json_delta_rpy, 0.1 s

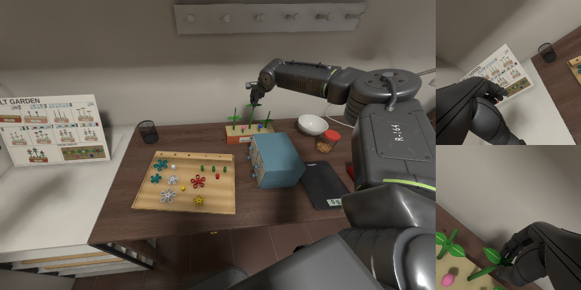R 666 -411 207, 0 0 -100, 96 -29 0, 10, tips 12 28 104, 20 50 105, 5 51 105, -9 34 52, -18 34 47. L 459 336 353, 0 0 -100, -100 0 0, 81, tips 13 10 103, 18 -89 104, 3 -90 105, -11 -90 102, -24 -88 86. Base. Head -21 46. Camera 129 -28 594, 65 -25 -72, -35 -93 0

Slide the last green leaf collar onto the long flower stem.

{"right": {"position": {"x": 0.2, "y": 0.2, "z": -6.8}, "grip": 0.09}}
